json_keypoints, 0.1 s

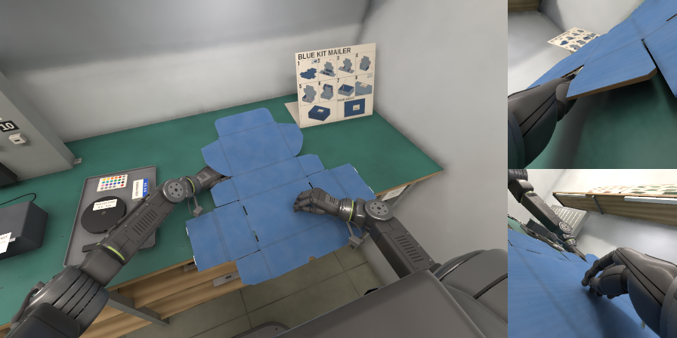R 398 -259 818, 40 61 -68, 55 44 71, 0, tips 13 48 101, 21 41 102, 3 39 103, -10 42 102, -23 43 92. L 588 -75 773, 23 -33 -91, -43 81 -41, 25, tips 47 -87 62, 22 -120 81, 3 -128 86, -15 -122 82, -33 -104 71. Base. Head -20 50. Camera 124 -27 1399, 60 -22 -77, -34 -94 0
{"right": {"points": [350.2, -333.1, 899.5, 392.3, -263.8, 810.4, 403.2, -255.0, 824.7], "thumb": [12.8, 48.4, 100.7], "index": [20.7, 40.6, 102.5], "middle": [3.5, 39.3, 103.0], "ring": [-10.3, 42.3, 102.2], "little": [-23.3, 43.4, 91.7]}, "left": {"points": [560.1, -35.0, 882.5, 578.8, -57.2, 763.9, 597.8, -93.1, 782.0], "thumb": [46.7, -87.3, 62.4], "index": [22.4, -120.4, 81.5], "middle": [3.3, -128.4, 85.9], "ring": [-14.8, -121.6, 81.8], "little": [-33.1, -103.6, 71.4]}, "base": [0.0, 0.0, 0.000], "head": [-0.348, 0.873]}

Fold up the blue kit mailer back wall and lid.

{"right": {"points": [350.0, -331.9, 892.3, 391.7, -262.6, 803.1, 402.7, -253.8, 817.3], "thumb": [8.9, 40.4, 103.9], "index": [21.7, 40.7, 102.5], "middle": [3.5, 40.5, 103.9], "ring": [-10.2, 41.7, 102.3], "little": [-23.3, 39.4, 91.7]}, "left": {"points": [576.1, -34.1, 903.4, 591.2, -67.7, 787.1, 607.9, -103.1, 807.9], "thumb": [46.2, -87.7, 62.4], "index": [22.3, -120.5, 80.8], "middle": [3.3, -128.5, 85.8], "ring": [-15.2, -121.3, 82.0], "little": [-34.0, -103.4, 72.1]}, "base": [0.1, 0.2, 0.000]}
